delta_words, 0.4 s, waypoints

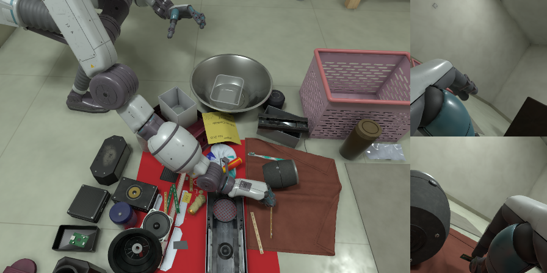R 245 943 356, 62 75 -22, 69 -66 -31, 0, tips 22 49 153, 25 67 155, 8 55 79. L -85 644 1014, 7 16 -98, -92 40 0, 119, tips 21 13 152, 30 -130 154, 6 -130 154. Camera 992, 0 82 57, 100 0 0

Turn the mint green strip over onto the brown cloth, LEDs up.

R down 9 near 1 tipaway 3t501506498i501495498m500500500 L right 0
